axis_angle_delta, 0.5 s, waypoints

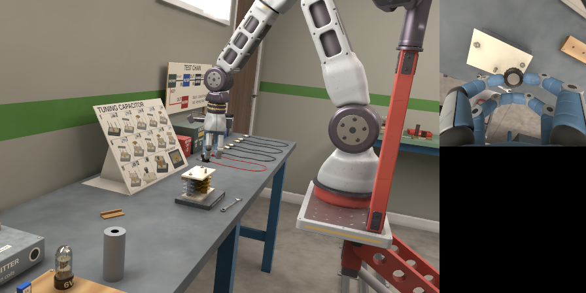R 659 -52 132, 1 -1 -100, 43 -90 1, 26, tips 17 -19 130, 18 23 130, -18 4 130, -18 -6 130. Base. Camera 282 1070 442, 29 -93 -22, -94 -32 9

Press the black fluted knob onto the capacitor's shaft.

position: -1.5 3.1 -0.2; rotation: 0.96 0.27 -0.02 0.8; gripper: 1.1; thumb: 0.1 1.5 -0.8; index: -0.2 -2.2 -1.1; middle: 0.0 -2.0 -1.4; ring: 0.0 2.0 -1.4
base: 0.0 0.0 0.0
